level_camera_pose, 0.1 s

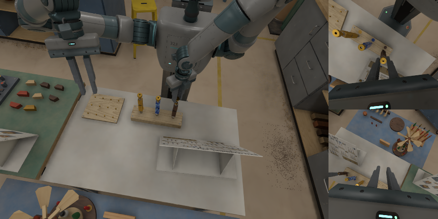R -214 467 349, 8 92 -38, -98 0 -20, 25. L 111 702 496, 0 100 0, 85 0 52, 24. Base. Camera 1756, 6 85 52, 100 -7 0
R446617337508592462402500480025 L528675374500600500585500552024 B500500500

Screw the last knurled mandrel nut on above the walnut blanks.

L528677373500600500585500552000
